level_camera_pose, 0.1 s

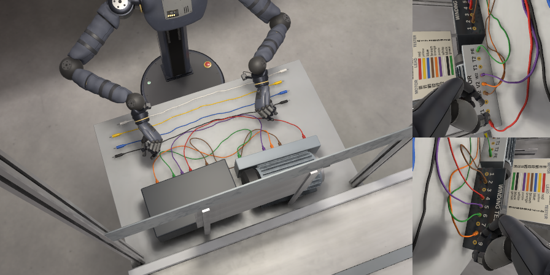R -258 1592 573, -29 62 -73, 92 -2 -39, 9, tips 15 30 125, 16 64 126, 6 43 74, -10 40 66, -22 39 60. L 257 1593 746, 67 62 -40, 49 3 87, 8, tips 15 -31 124, 16 -63 125, 6 -44 74, -10 -40 66, -21 -39 59. Base. Camera 1688, -1 93 38, 100 2 0
R435898393471562427592498461009t500500500i500500500m500500500r500500500l500500500 L564898437567562460549503587008t500500500i500500500m500500500r500500500l500500500 B500500500

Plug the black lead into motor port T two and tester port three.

R429898395459562433584496446009i500499500m500500499 L567899442573562471533504594008
